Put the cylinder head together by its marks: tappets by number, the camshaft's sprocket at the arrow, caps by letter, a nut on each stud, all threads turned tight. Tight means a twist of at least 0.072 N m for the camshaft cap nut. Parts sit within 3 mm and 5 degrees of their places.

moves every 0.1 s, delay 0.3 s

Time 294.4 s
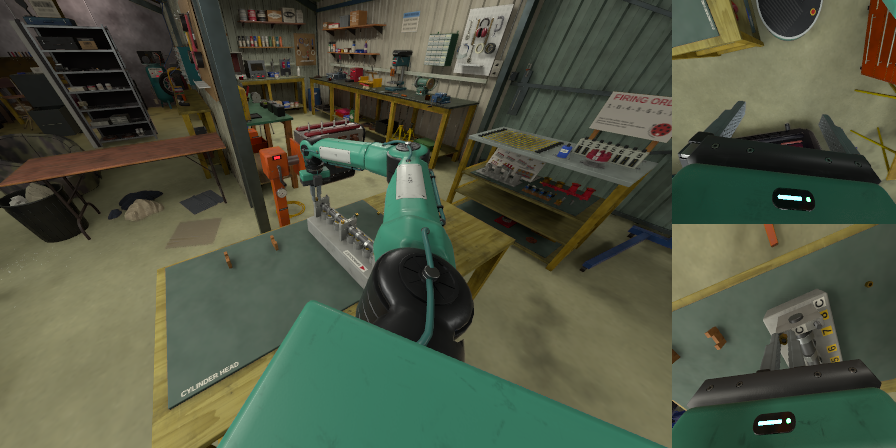C539 R481626447500600499596500527011e546559382 L395526193500600500517500401110e416505109 E434538

R500497499501558500500
R500497499500557500500
R500497499500557500500e497497501
R500497499500556500500
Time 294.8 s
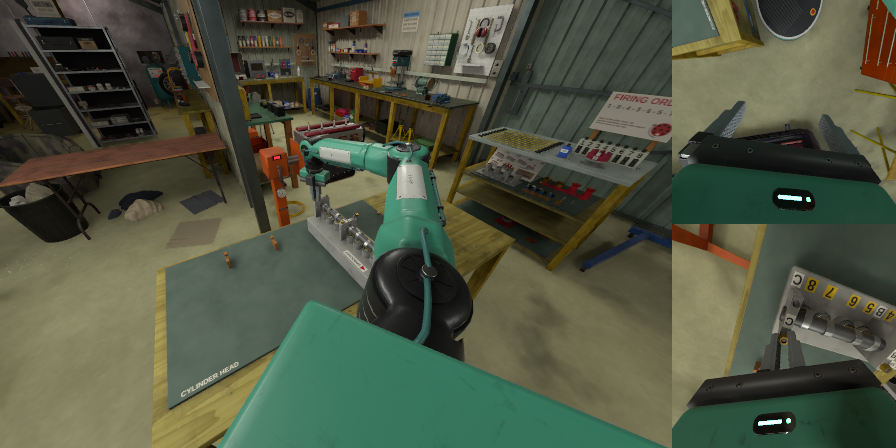C539 R481626447500600500585500447011e547560382 L395526193500600500517500401110e416505109 E434538

R500497499500551500500
R500496499500543500500
R500496499500529500500
R500496499500518500511
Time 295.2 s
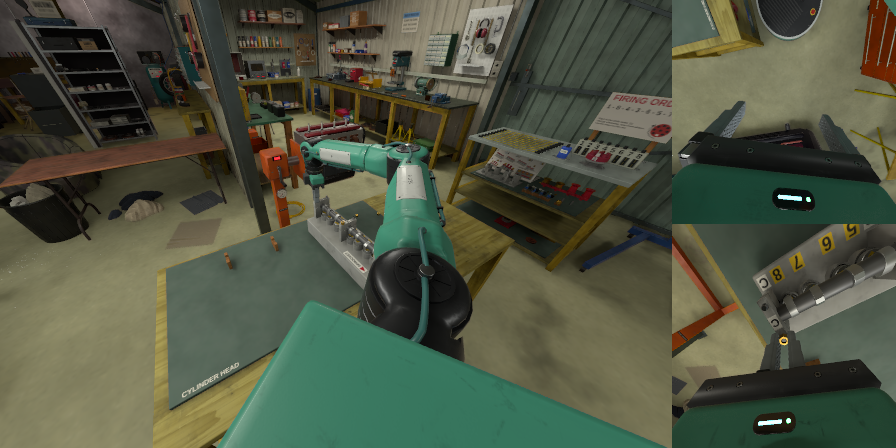C539 R480627447500600500520500402011e546560382 L395528193500600500517500401110e415506108 E434538

R500496499500506500500
R501498498500494499500
R501500498500473500500
R501500498500454500500
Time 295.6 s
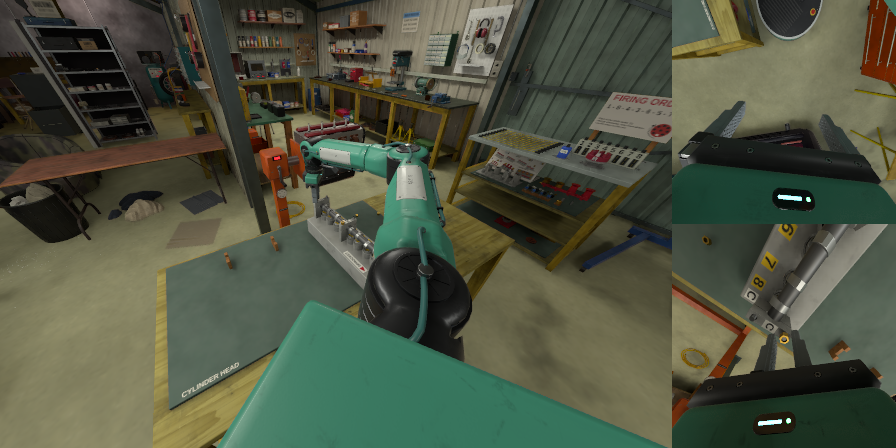C539 R480626447500600500482500402022e547560382 L395528193500600500517500401110e416506108 E434538

R502499499500445500500
R501498499500442500500
R501498498500442500500e498497500 Le499501501
R500498498501443500500
